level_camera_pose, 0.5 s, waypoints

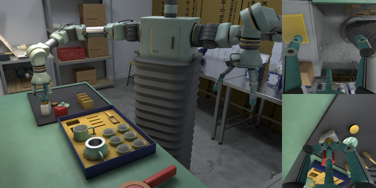R -511 465 1072, -1 100 0, 78 1 63, 6, tips 0 -11 146, 10 6 146, -9 6 146. L 345 275 703, 0 100 0, -88 0 47, 142, tips 0 82 147, 71 -41 147, -71 -41 147. Base. Camera 1456, 0 38 93, 100 0 0
R372616518499600500578501563006t500500500i500500500m500500500 L586569426500600500412500547142t500500500i500500500m500500500 B500500500

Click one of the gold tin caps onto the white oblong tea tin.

R372619518500600500578500563012t500496502i502501502m497500502
